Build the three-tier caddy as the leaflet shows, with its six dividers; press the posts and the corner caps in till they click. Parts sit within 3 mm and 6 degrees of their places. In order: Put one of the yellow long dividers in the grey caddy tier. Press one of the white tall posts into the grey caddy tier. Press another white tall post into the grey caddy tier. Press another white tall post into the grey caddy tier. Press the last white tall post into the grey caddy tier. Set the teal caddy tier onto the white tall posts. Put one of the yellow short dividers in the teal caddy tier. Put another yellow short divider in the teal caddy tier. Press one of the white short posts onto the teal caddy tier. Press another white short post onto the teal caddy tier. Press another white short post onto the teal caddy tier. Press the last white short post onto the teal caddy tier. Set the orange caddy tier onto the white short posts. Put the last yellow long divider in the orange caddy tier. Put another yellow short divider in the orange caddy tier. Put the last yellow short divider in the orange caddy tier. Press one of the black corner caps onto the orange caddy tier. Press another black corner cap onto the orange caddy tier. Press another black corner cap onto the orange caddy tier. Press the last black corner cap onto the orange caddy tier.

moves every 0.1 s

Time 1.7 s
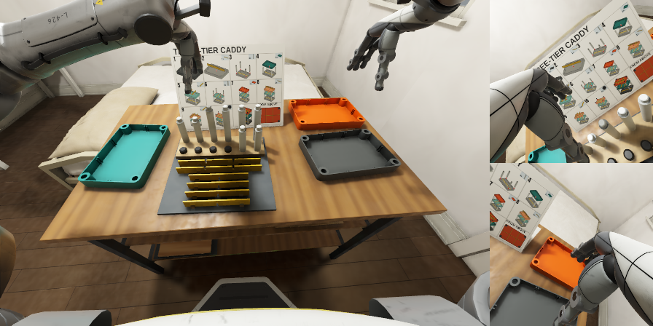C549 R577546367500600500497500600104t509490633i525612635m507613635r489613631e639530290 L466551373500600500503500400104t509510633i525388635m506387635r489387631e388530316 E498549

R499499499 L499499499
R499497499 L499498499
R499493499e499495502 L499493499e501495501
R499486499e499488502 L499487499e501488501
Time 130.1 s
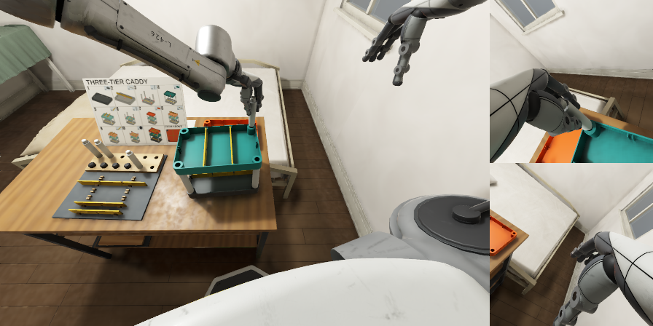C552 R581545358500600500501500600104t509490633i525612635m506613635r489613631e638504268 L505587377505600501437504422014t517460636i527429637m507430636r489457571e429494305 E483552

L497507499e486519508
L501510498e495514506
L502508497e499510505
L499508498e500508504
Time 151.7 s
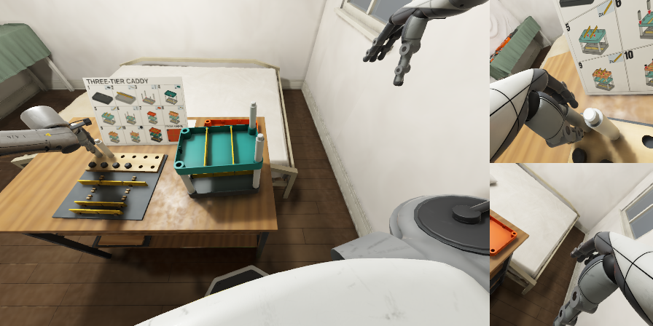C552 R581545358500600500501500600104t509490633i525612635m506613635r489613631e639504267 L337636380500600499562500422033t514474635i526424635m507424635r489457571e365544280 E483552

L500504499e503503503
L500500498
hold
hold
hold
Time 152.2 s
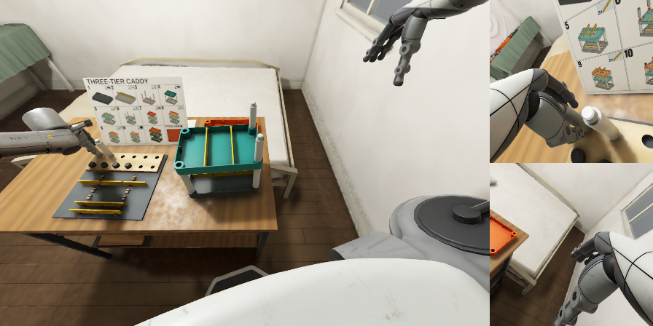C552 R581545358500600500501500600104t509490633i525612635m506613635r489613631e639504267 L337636380500600500562500422033t514474635i526424635m507424635r489457571e365544281 E483552

Lt503484500i500508501m500508502
Lt504479498i500510499m500511498
Lt503480497i500512498m499513497
Lt504481495i498514496m499515493
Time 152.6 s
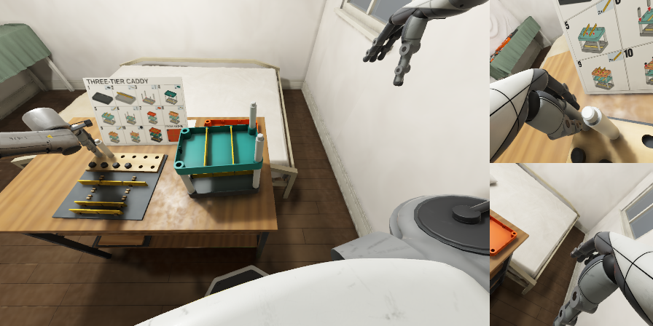C552 R581545358500600500501500600104t509490633i525612635m506613635r489613631e639504267 L337636380500600500562500422016t516463635i527431636m507431636r489457571e365544281 E483552

Lt506471491m499515493
Lt506469489i497514496m499515493
Lt506468489i497515495m500515493
Lt506467488i497516494
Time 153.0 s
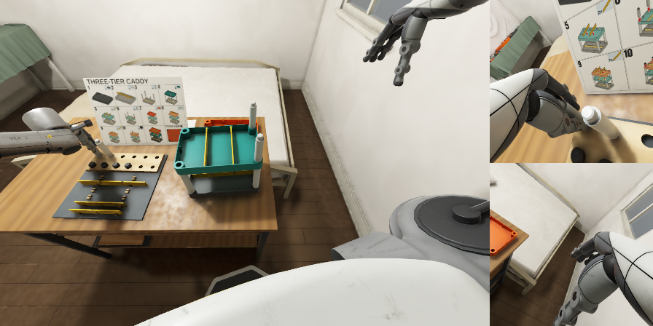C552 R581545358500600500501500600104t509490633i525612635m506613635r489613631e639504267 L337636380500600500562500422014t516463636i526432636m507432635r489457571e365544281 E483552

Lt507467487
hold
hold
L500488500
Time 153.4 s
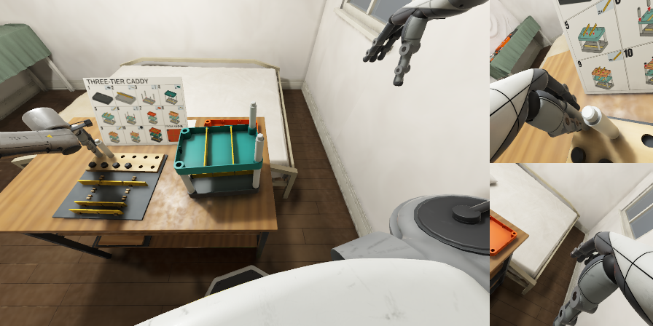C552 R581545358500600500501500600104t509490633i525612635m506613635r489613631e639504268 L337636379500600499562500422014t516463636i526432636m507432635r489457571e365544281 E483552

L500476499
L500461499
L501452498
L505446498e500467493
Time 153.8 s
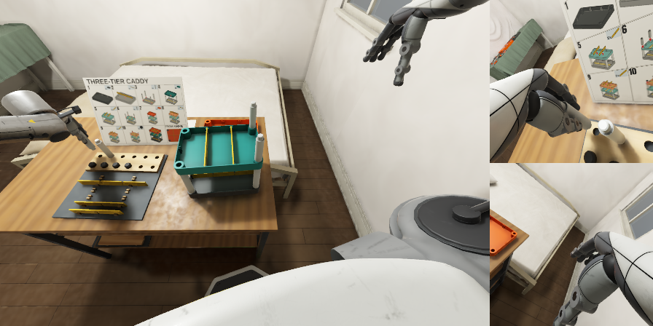C552 R581545358500600500501500600104t509490633i525612635m506613635r489613631e639504267 L337620379499600500562501422014t516463636i526432636m507432635r489457571e363535278 E483552

L511446498500499500500e501467492
L524453497e502470494
L538462496e503474495
L548474495499499500500e505479498
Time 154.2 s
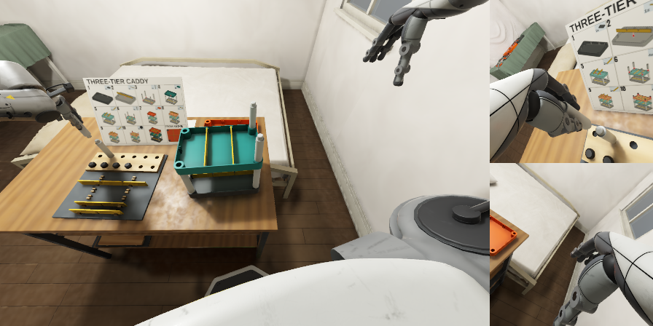C552 R581545358500600500501500600104t509490633i525612635m506613635r489613631e639504267 L348602379499600501563501423014t516463636i526432636m507432635r489457571e363522274 E483552

L553483495e508483505
L555489495499499499500
L556491495499498499500
L556491495
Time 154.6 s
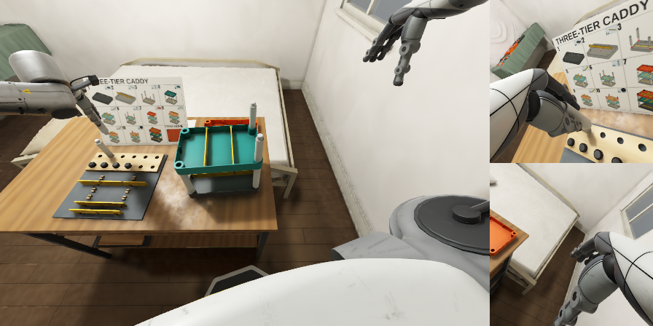C552 R581545358500600500501500600104t509490633i525612635m506613635r489613631e639504268 L370598377499600500565501424014t516463636i526432636m507432635r489457571e366516274 E483552

L557491495498499499500e515489515
L556491495e517488517
L557491495499499499500e519489518
L556491495499498499500e520490519
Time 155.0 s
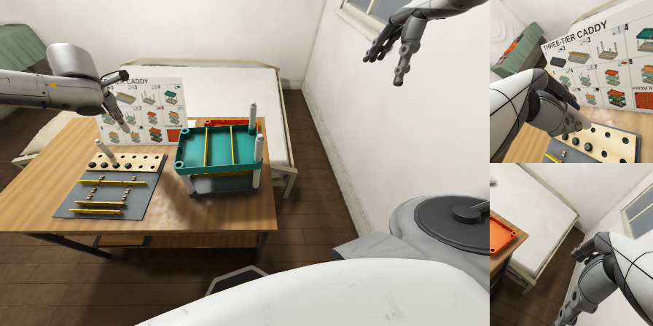C552 R581545358500600500501500600104t509490633i525612635m506613635r489613631e639504268 L394594375500600499566499425014t516463636i526432636m507432635r489457571e371511280 E483552

L556491495e522490520
L555491495499499499500e524490521
L555491495499499499500e526491521
L554490495499498500500e528492521
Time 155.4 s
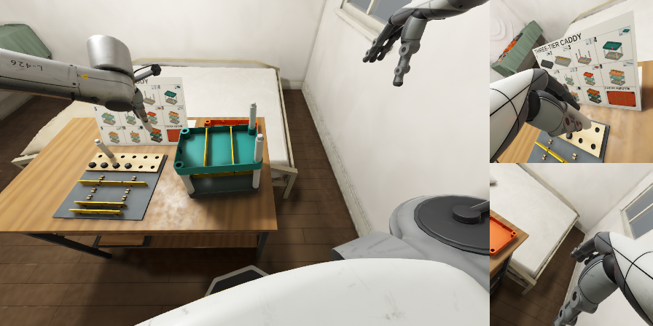C552 R581545358500600500501500600104t509490633i525612635m506613635r489613631e639504267 L416591374501600498568498427014t516463636i526432636m507432635r489457571e380507287 E483552

L554490494e531492522
L555491494499499499500e532492521
L553491495499499499500e533492520
L546494495e531495518
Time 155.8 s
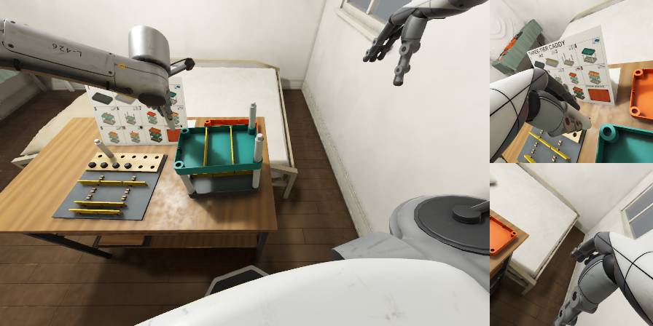C552 R581545358500600500501500600104t509490633i525612635m506613635r489613631e639504268 L439587372501600498569497428014t516463636i526432636m507432635r489457571e393503295 E483552

L536496496500499500500
L520498497
hold
L499499499
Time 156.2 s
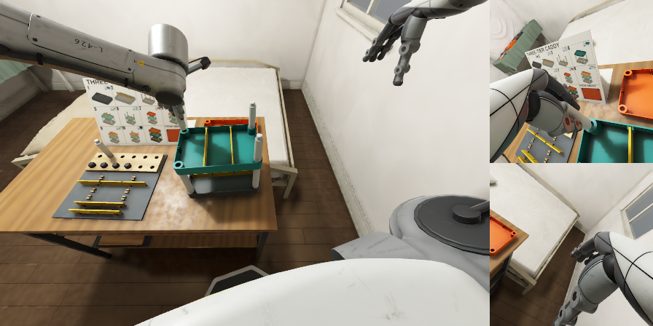C552 R581545358500600500501500600104t509490633i525612635m506613635r489613631e638504268 L446587371501600497570497429014t516463636i526432636m507432635r489457571e399502299 E483552

hold
hold
hold
L500500499501500499500
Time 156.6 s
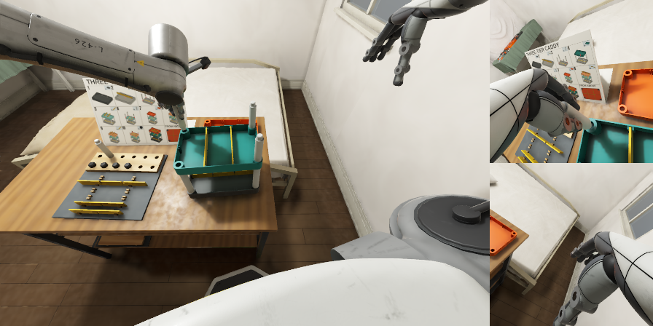C552 R581545358500600500501500600104t509490633i525612635m506613635r489613631e638504268 L446587371501600497570497428014t516463636i526432636m507432635r489457571e400502299 E483552

L500502499502500499500
L499504498
L499505498501500500500
L499508498
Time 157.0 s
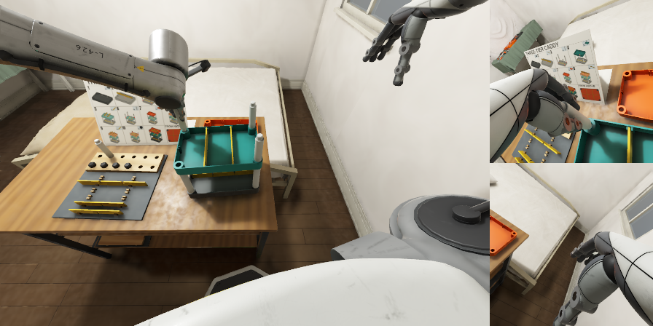C552 R581545358500600500501500600104t509490633i525612635m506613635r489613631e639504268 L446589371502600499570498429014t516463636i526432636m507432635r489457571e399503299 E483552

L499510499
L499507499
hold
L500499498
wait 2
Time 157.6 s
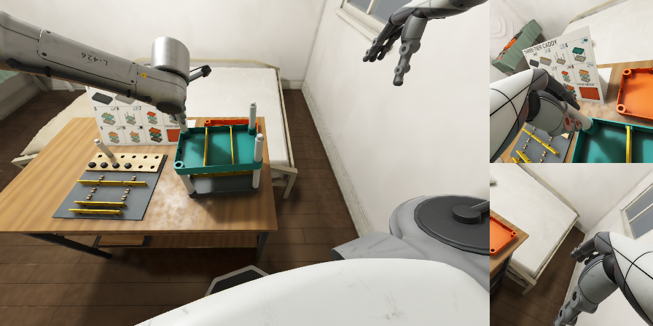C552 R581545358500600500501500600104t509490633i525612635m506613635r489613631e639504268 L446591371502600499570498429014t516463636i526432636m507432635r489457571e399505300 E483552

hold
L500504499
L499509499
L499511498
L499513498
